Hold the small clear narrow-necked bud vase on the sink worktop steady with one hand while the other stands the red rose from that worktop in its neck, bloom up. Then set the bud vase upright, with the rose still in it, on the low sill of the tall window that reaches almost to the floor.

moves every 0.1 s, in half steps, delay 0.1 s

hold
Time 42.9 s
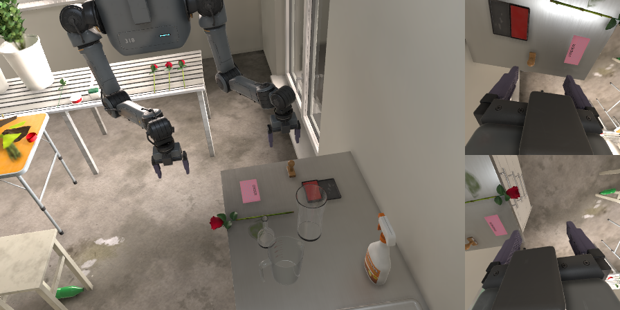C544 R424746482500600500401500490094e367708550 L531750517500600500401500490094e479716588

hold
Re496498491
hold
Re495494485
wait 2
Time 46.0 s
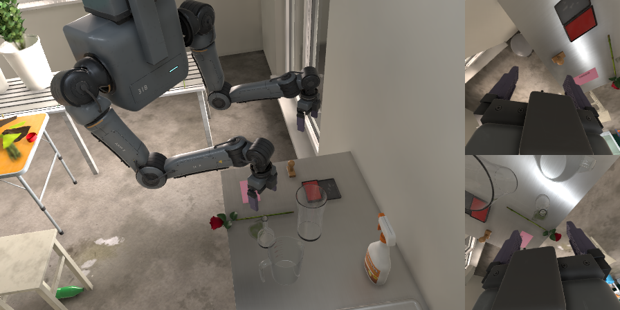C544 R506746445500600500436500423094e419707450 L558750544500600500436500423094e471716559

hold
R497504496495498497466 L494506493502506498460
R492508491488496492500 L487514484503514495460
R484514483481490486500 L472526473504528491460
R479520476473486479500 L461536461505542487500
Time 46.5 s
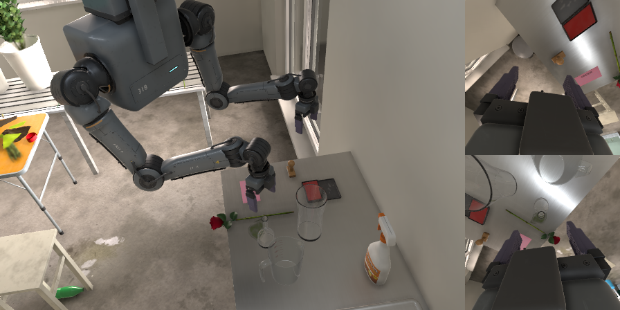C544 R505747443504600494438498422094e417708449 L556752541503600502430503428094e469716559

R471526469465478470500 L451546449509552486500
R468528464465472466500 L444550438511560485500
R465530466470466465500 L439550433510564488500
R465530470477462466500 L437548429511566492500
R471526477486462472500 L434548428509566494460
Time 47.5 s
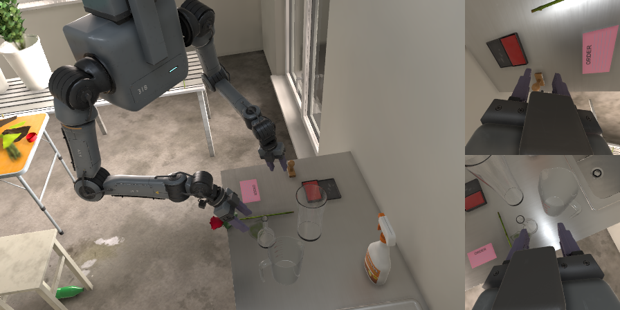C544 R491760432563577488486496401060e368714448 L523779506525597497411525539045e464711586

R488526521519474472500 L433544430506568499500
R489526525516474466500 L430538428509566504500
R488526523508478460500 L426530425512564510500
R486526521503484456500 L419526425515564515500e484524422
R485522517499486457500 L420520428516560519500e468524411
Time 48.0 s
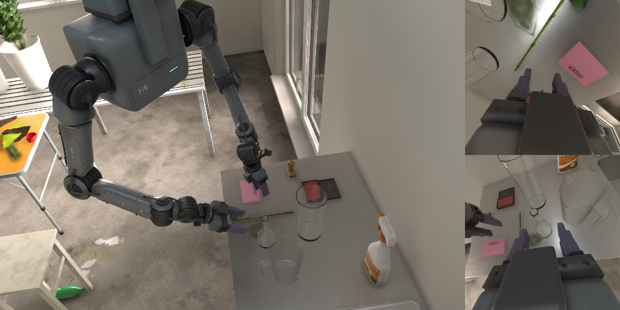C544 R488768438584553513510508401060e359713449 L503789487517598491452516586045e477712579

R486518511496490460500 L425514434516552519500e465518409
R489512506495494466500 L443508448513540516500
R491508506495496476500 L458504466509528513500
R496504503498498488500 L478502482504516507500
R500500500499498496500 L490502492501506504500
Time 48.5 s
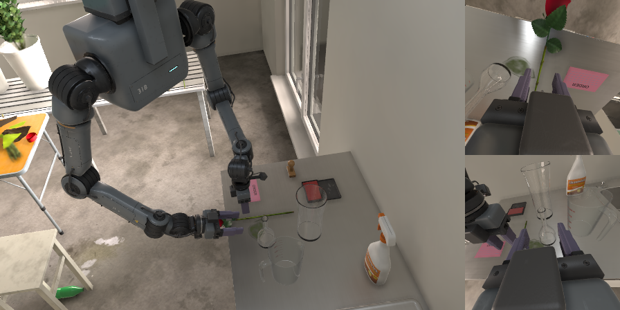C544 R484772440595527518519500402060e358712449 L487792473501600499489501599045e469716558

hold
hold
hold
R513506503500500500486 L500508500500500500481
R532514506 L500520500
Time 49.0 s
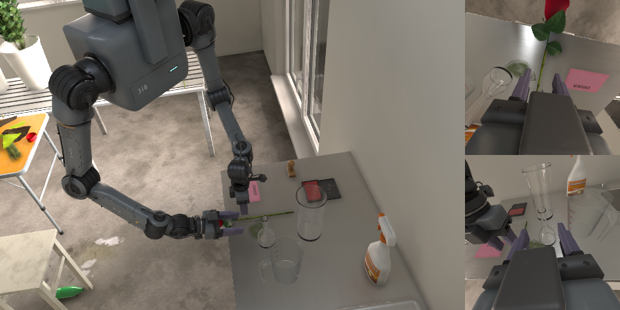C544 R484772440595526519519500402060e358712449 L486793472500600500490500600045e468716556

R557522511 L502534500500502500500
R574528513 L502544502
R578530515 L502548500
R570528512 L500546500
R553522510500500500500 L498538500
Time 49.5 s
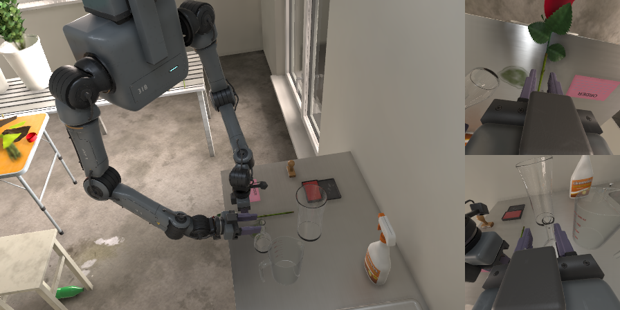C544 R502779444595526519519500402046e375715448 L486804472500600500491500600026e473715554

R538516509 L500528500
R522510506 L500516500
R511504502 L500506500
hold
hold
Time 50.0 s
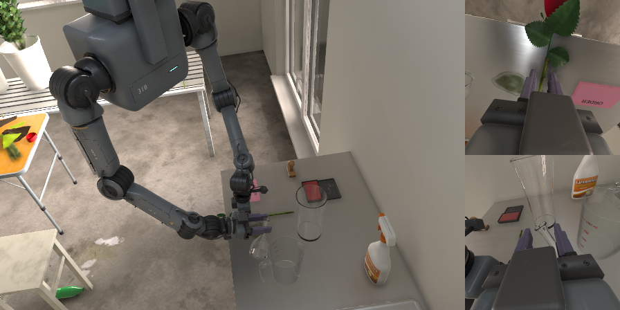C544 R509782445595526519519500402046e386715448 L486809472500600500491500600026e475715552

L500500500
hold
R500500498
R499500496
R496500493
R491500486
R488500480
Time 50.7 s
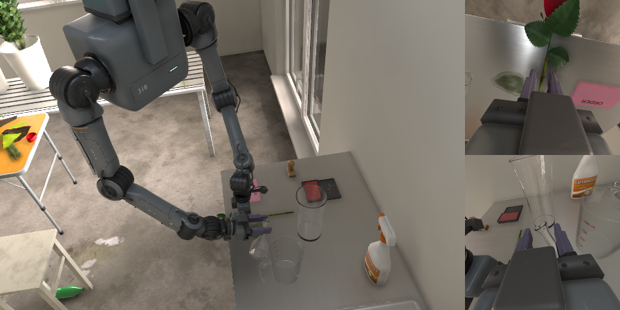C544 R509782444595526519519500402046e386715448 L486809472500600500491500600026e475715552

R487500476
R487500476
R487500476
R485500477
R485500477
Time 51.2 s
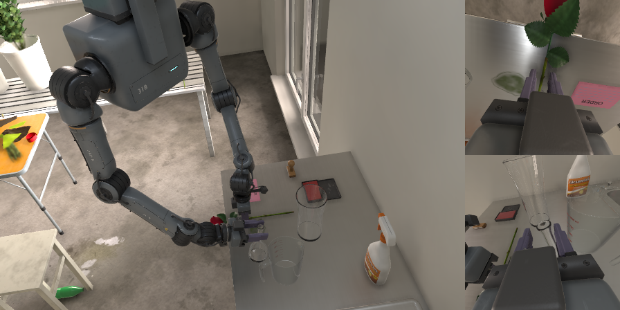C544 R505782437595526519519500402046e384715444 L486809472500600500491500600026e475715552

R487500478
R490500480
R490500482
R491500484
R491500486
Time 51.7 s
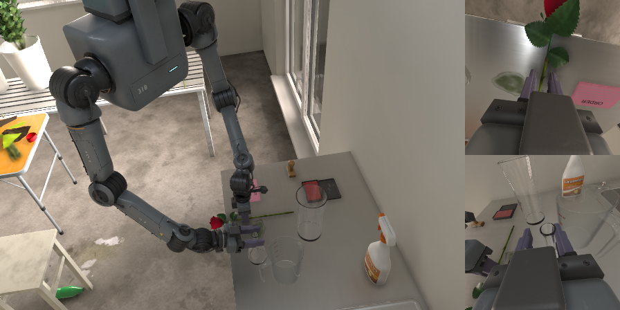C544 R502782432595526519519500402046e382714441 L486809472500600500491500600026e475715552

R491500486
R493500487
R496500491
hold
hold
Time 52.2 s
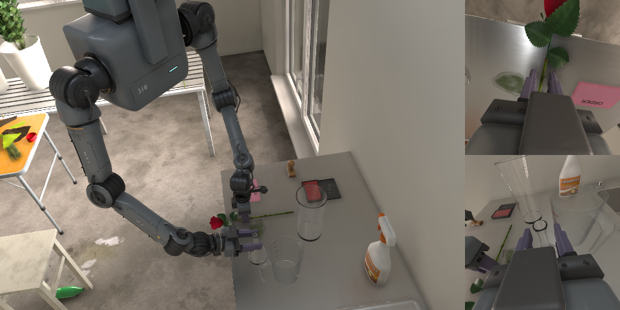C544 R500782428595526519519500402046e381713439 L486809472500600500491500600026e475715552

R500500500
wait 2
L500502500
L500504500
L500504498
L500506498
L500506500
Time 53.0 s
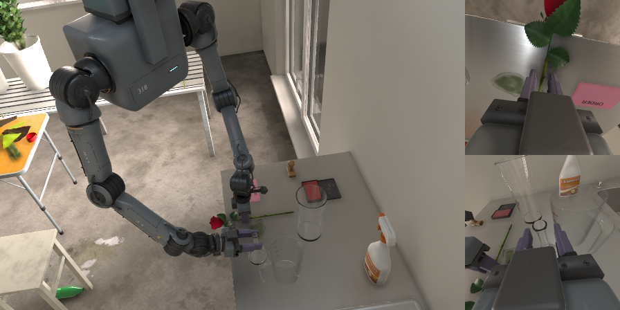C544 R500782428595526519519500402046e381713439 L486810472500600500491500600026e475715551

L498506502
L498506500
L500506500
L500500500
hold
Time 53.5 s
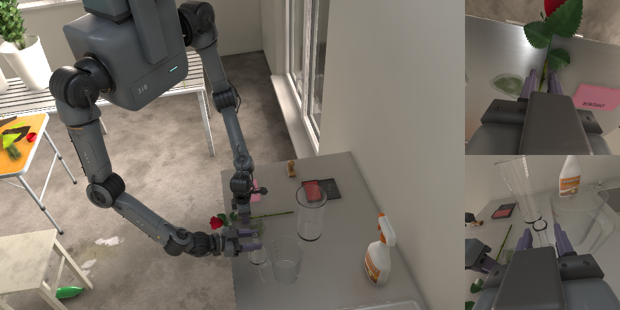C544 R500782428595526519519500402046e381713439 L486811472500600500491500600026e475715551

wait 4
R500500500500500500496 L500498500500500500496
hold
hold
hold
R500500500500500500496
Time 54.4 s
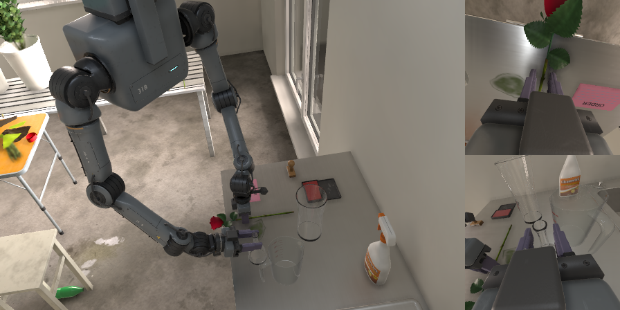C544 R500782428595526519519500402042e381713439 L486811472500600500491500600026e475715551

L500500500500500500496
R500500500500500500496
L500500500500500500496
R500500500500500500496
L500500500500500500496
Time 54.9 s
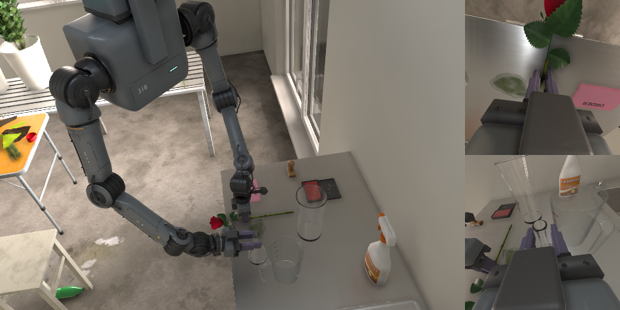C544 R500782428595526519519500402034e381713439 L486811472500600500491500600014e475715551

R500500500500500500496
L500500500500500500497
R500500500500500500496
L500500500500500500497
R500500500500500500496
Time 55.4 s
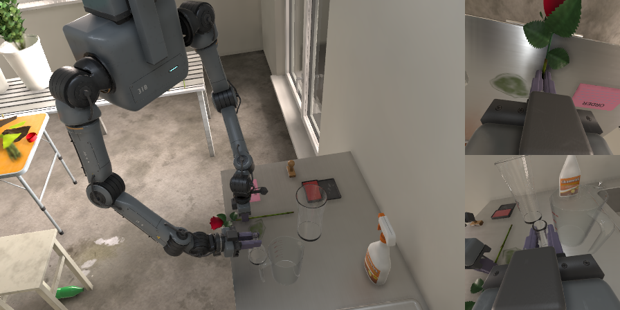C544 R500782428595526519519500402022e381713439 L486811472500600500491500600005e475715551

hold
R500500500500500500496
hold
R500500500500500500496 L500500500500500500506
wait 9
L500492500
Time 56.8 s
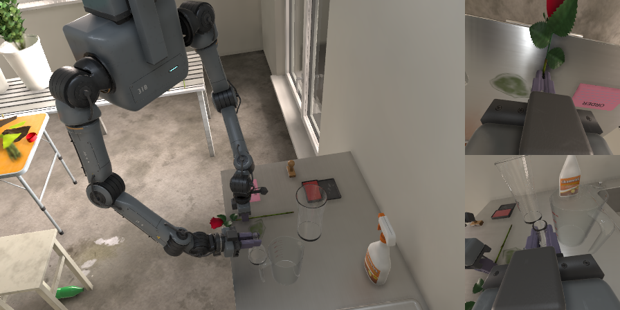C544 R500782428595526519519500402017e381713439 L486811472500600500491500600003e475715551

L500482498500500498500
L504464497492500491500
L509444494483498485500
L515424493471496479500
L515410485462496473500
